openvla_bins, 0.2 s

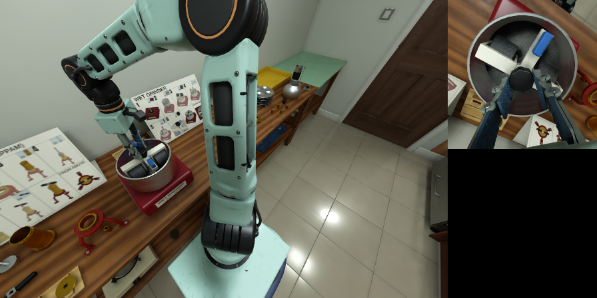R -317 2 556, -2 66 75, 4 75 -66, 38. Base. Camera 672, 0 -66 -75

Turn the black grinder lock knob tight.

128 128 128 128 141 142 50 128 128 128
